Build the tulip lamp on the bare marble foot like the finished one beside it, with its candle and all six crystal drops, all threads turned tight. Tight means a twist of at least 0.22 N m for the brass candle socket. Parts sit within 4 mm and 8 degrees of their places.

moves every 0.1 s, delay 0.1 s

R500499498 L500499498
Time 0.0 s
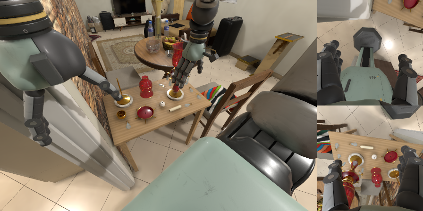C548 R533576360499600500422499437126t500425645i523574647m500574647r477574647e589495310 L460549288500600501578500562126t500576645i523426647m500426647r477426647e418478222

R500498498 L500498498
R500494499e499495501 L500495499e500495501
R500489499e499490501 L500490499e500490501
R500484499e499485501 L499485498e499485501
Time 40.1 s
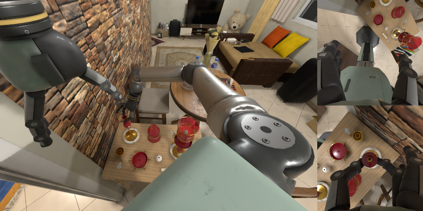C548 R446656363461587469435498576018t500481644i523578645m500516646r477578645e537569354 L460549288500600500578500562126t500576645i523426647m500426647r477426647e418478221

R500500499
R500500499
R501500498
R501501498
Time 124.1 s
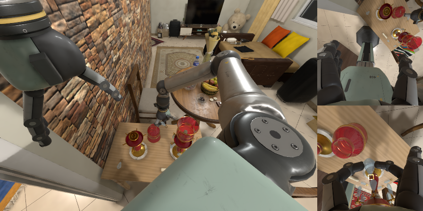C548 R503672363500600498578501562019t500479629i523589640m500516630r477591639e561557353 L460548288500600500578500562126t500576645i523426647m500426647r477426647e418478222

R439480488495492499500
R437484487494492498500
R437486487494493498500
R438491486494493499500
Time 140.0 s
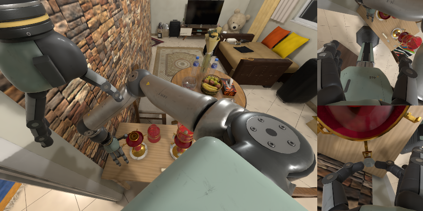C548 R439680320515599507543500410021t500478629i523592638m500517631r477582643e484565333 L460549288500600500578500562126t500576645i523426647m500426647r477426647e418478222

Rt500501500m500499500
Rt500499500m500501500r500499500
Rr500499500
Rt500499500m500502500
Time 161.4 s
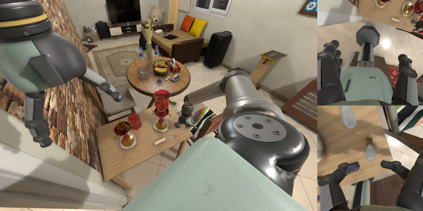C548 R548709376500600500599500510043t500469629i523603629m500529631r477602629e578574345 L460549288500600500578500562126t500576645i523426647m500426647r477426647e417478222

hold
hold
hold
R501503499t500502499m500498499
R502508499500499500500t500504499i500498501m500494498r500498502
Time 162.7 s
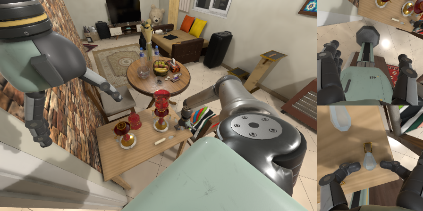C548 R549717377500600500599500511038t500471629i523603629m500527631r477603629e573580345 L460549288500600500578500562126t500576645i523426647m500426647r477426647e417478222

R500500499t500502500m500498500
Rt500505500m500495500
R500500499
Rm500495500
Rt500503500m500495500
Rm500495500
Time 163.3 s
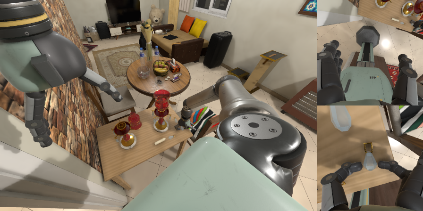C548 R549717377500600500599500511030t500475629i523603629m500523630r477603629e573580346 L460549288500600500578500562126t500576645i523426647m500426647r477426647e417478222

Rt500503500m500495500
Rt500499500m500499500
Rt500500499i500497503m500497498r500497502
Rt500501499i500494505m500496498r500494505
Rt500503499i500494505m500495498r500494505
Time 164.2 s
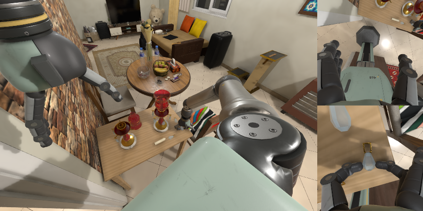C548 R549717377500600500599500511024t500476628i523595635m500518630r477595636e573580345 L460549288500600500578500562126t500576645i523426647m500426647r477426647e417478222

R499493498501499500500i500498501
R495486493502499501500t500503500i500497502m500496499r500497502
R489481486503500502500t500502500i500497501m500498500r500498501
R480477477505501504500i500499501r500499500
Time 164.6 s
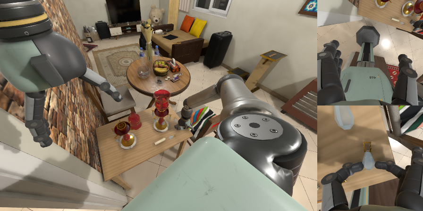C548 R548714376499600501599501512022t500477628i523591638m500517630r477589639e575578345 L460549288500600500578500562126t500576645i523426647m500426647r477426647e417478222

R471475468508502505500r500501499
R464475460512504507500i500501499
R459475457514506508500i500502499r500502499
R456476459515506508500
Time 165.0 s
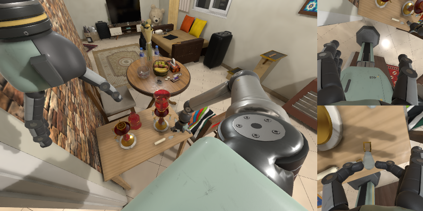C548 R536704363492599513599507509022t500478629i523590639m500517630r477589639e585572342 L460549288500600500578500562126t500576645i523426647m500426647r477426647e417478222

R452477463515505508500e491507503
R449477468515502507500i500503497
R445477471514499506500
R445477472513495504500
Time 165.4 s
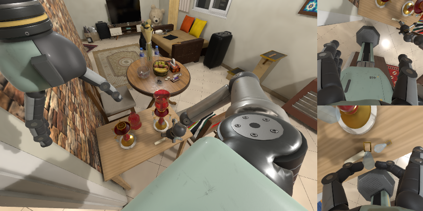C548 R515694348483592535599516504022t500478629i523593637m500517630r477590639e582575343 L460549288500600500578500562126t500576645i523426647m500426647r477426647e417478222

R445476474512491502500
R445477475510488501500
R444478477508486500500
R443477479507484500500
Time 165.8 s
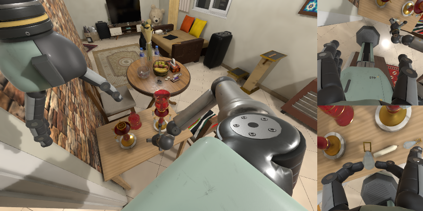C548 R491684338475584548597518519022t500478629i523591639m500517630r477590639e567583347 L460549288500600500578500562126t500576645i523426647m500426647r477426647e417478222

R444476481506484500500e463521499
R446477483505485499500e465528492
R448479485504487498500e466533488
R460485488502491498500
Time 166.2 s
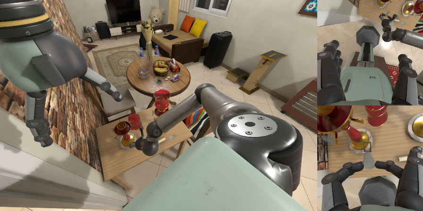C548 R467675330464580548589514542022t500478629i523591639m500517630r477590639e551593346 L460549288500600500578500562126t500576645i523426647m500426647r477426647e418478222

R471491491501494498500
R484497495501497499500
R493500497
R499501499
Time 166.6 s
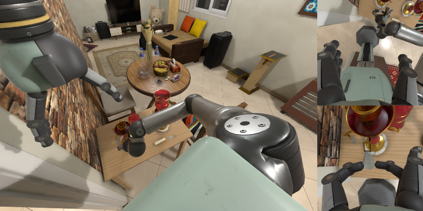C548 R453671326462580546585511552022t500478629i523591639m500517630r477590639e541603341 L460549288500600500578500562126t500576645i523426647m500426647r477426647e418478223

hold
hold
hold
R500502499501498499500
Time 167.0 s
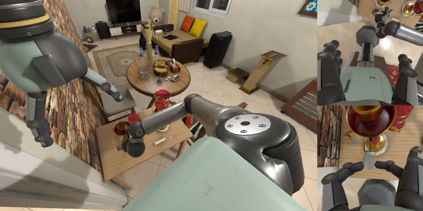C548 R453672326462580546585511551022t500478629i523591639m500517630r477590639e540602341 L460549288500600500578500562126t500576645i523426647m500426647r477426647e418478222

R500506499
R501510500500498500500
R501512501500497500500
R501512501
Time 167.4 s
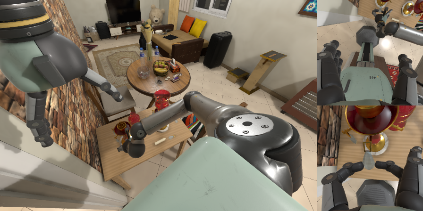C548 R453674326461580545584510554022t500478629i523591639m500517630r477590639e540598344 L460549288500600500578500562126t500576645i523426647m500426647r477426647e418478223

R501511500501499499500
R500509499
R500506499
hold
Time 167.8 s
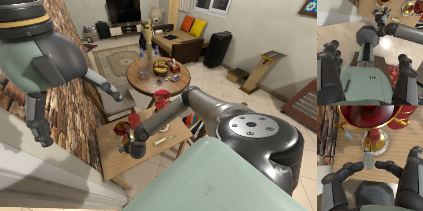C548 R453679327461580546583509555022t500478629i523591639m500517630r477590639e538594346 L460549288500600500578500562126t500576645i523426647m500426647r477426647e418478222

hold
Rt500503499m500497499
hold
hold
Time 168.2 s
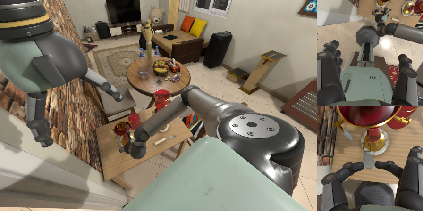C548 R453680327461580546583509556022t500478629i523591639m500517630r477590639e537594346 L460549288500600500578500562126t500576645i523426647m500426647r477426647e418478222

hold
Rt500501499i500503498m500498499
Rt500499500i500501500m500499500
Rm500501500
Rt500499500
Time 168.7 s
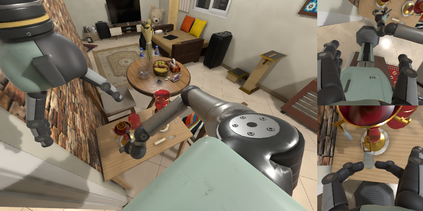C548 R453680327461580546583509555022t500478629i523592638m500517630r477590639e537594346 L460549288500600500578500562126t500576645i523426647m500426647r477426647e418478222

Rt500499500i500499501m500502500
Rt500497500i500503498m500504500r500503498
Rt500494500i500507495m500508500r500508494
Rt500492500i500507495m500510500r500509493
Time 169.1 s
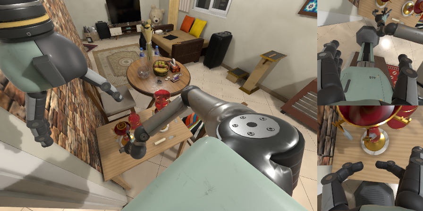C548 R453680327461580546583509556025t500477629i523592638m500519631r477591638e537594346 L460549288500600500578500562126t500576645i523426647m500426647r477426647e418478223

Ri500505496r500508494
Rt500497500i500505496r500506496
Ri500505496
Rr500501499
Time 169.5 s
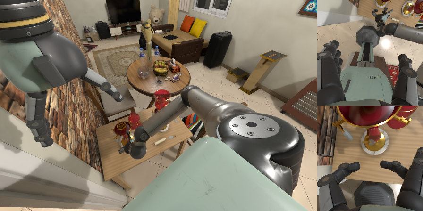C548 R453680327461580546583509556041t500470629i523599633m500529631r477601630e537594346 L460549288500600500578500562126t500576645i523426647m500426647r477426647e418478222

hold
Rr500502498
hold
hold
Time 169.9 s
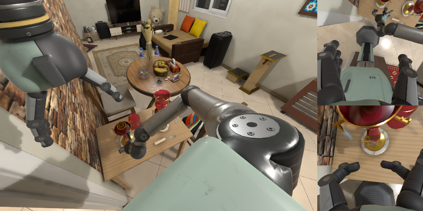C548 R453680327461580546583509556042t500470629i523602630m500529631r477601631e537594346 L460549288500600500578500562126t500576645i523426647m500426647r477426647e418478222

Rr500503497
hold
R503500499
R510501500499501501500
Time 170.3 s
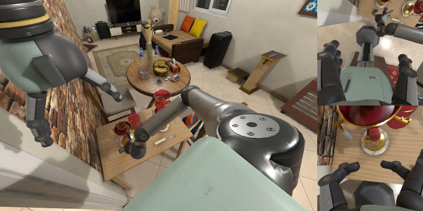C548 R453680327461580546583509556042t500470629i523602629m500529631r477601631e537594346 L460549288500600500578500562126t500576645i523426647m500426647r477426647e418478222

R523503502500503501500
R538505504501505500500e520487506
R550507504502508499500e523488505
R559508505504512498500
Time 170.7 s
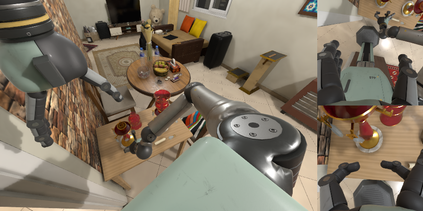C548 R463682328462580547585509552042t500470629i523602629m500529631r477601631e543590348 L460549288500600500578500562126t500576645i523426647m500426647r477426647e418478222

R563509508505516495500
R563510513505518493500
R560511517503518492500
R557511520501518492500
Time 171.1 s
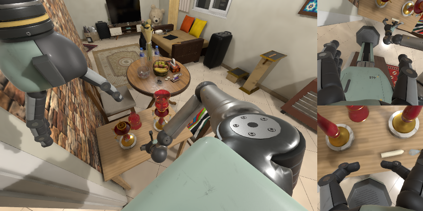C548 R489686332479579558595501532042t500470629i523602629m500529631r477601631e556590347 L460549288500600500578500562126t500576645i523426647m500426647r477426647e418478222

R557511524498516493500
R555512528495514496500
R552515534493512498500e547491477
R548519539490509500500e535484486
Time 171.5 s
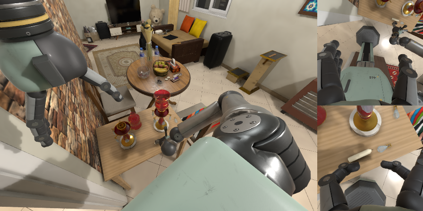C548 R514691343501581558599492509042t500470629i523602629m500529631r477601631e581594336 L460549288500600500578500562126t500576645i523426647m500426647r477426647e417478223

R544521544486506502500
R540523548483503504500
R536524549480500505500
R529521548479497504500
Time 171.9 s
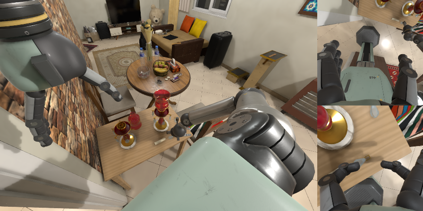C548 R534701362504591541600495501042t500470629i523602629m500529631r477601631e592585332 L460549288500600500578500562126t500576645i523426647m500426647r477426647e417478222

R519513549480495503500
R503505547481494502500
R491500542484494500500e452515522
R484498535488496499500e445512522
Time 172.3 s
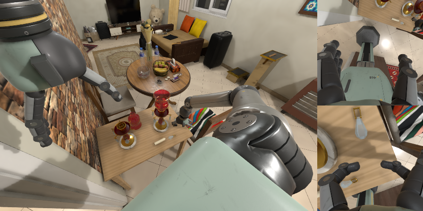C548 R542708383498599513600501508042t500470629i523602629m500529631r477601631e585586336 L459549288500600500578500562126t500576645i523426647m500426647r477426647e417478222

R485499525492498498500
R492502511496499497500
R497503503
R501502500
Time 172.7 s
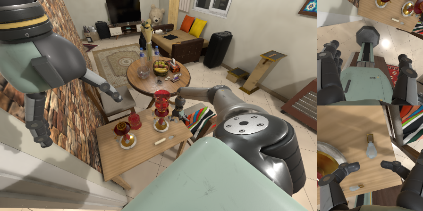C548 R537709395499600500599501513042t500470629i523602629m500529631r477601631e567591343 L460550288500600500578500562126t500576645i523426647m500426647r477426647e417478222

R501500499
hold
hold
hold
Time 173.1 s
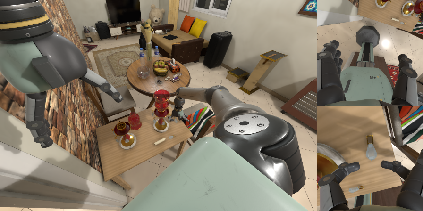C548 R537709395500600500599500513042t500470629i523602629m500529631r477601631e565592343 L460549288500600500578500562126t500576645i523426647m500426647r477426647e417478222

hold
hold
hold
R501503500t500501500m500499500r500502498
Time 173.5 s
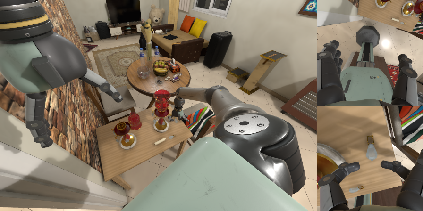C548 R537709395500600500599500513042t500470629i523602629m500529631r477601631e565592343 L460550288500600500578500562126t500576645i523426647m500426647r477426647e417478222

R502508502500499500500t500503500i500499501m500496499r500501499
R502512503t500501500i500500499m500499500r500502498
R501514503500499500500m500499500r500504497
R500512501i500501499
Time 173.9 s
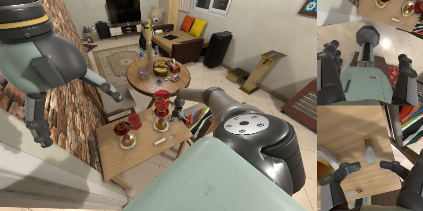C548 R538713397500600500599500514038t500471629i523602630m500527630r477600632e561594343 L460549288500600500578500562126t500576645i523426647m500426647r477426647e417478222

R501507499r500502498
hold
hold
hold
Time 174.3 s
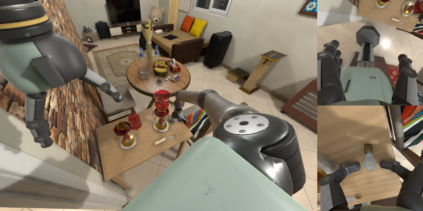C548 R538717397500600500599500515039t500471629i523603629m500527630r477603629e557597343 L460550288500600500578500562126t500576645i523426647m500426647r477426647e417478222

hold
hold
hold
R499500498t500502500m500498500
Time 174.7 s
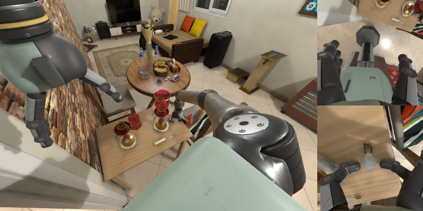C548 R538717397500600500599500514039t500471629i523603629m500527630r477603629e557597343 L460549288500600500578500562126t500576645i523426647m500426647r477426647e417478222

Rt500505500m500495500e495499502
R500500498
Rm500495500
Rt500503500m500495500
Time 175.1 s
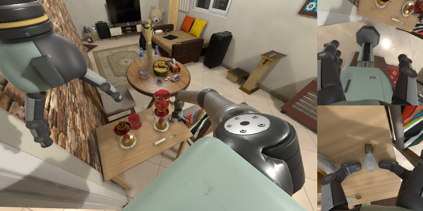C548 R538717397500600500599500515032t500474629i523603629m500524630r477603629e556596343 L460549288500600500578500562126t500576645i523426647m500426647r477426647e417478222

hold
Rt500503500m500496500
Rt500499500m500500501
Rt500500499i500498502m500497499r500498502
Rt500501499i500494505m500496498r500494505
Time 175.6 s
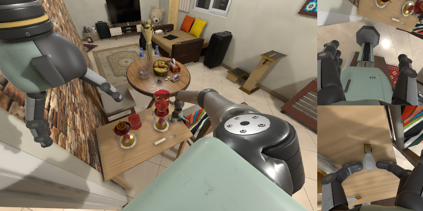C548 R538717397500600500599500515026t500476629i523603629m500519630r477603629e556596343 L460549288500600500578500562126t500576645i523426647m500426647r477426647e417478222

Ri500494505r500494505
Rt500504500i500494505m500495499r500494505
Ri500494505r500494505
Ri500494505r500494505
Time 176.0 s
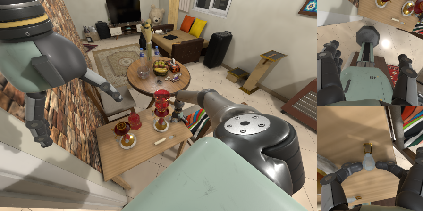C548 R538717397500600500599500514024t500476628i523596635m500518630r477596635e556596343 L460549288500600500578500562126t500576645i523426647m500426647r477426647e417478222

R500496498i500495504
R501493497500501500500i500498501m500495498r500498501
R503487494500507500500
R505482488500515501500t500504499m500495499
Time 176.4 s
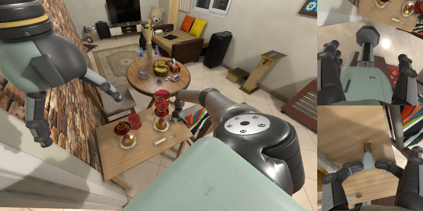C548 R538715397500600500599500513022t500477629i523590639m500517630r477591639e558595343 L460549288500600500578500562126t500576645i523426647m500426647r477426647e417478222

R509478479500526502500i500502498r500496502
R512478471499536502500r500495503
R515478466498545502500t500504498m500495498r500495503
R514480464497549502500r500495503
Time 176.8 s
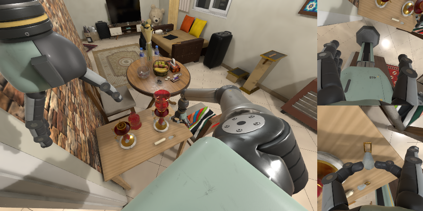C548 R542707387497600499595503469021t500478629i523586642m500516631r477587640e575589341 L460549288500600500578500562126t500576645i523426647m500426647r477426647e417478222

R510480464496551502500
R502480466495550502500
R491480469495551502500
R481481472494551502500
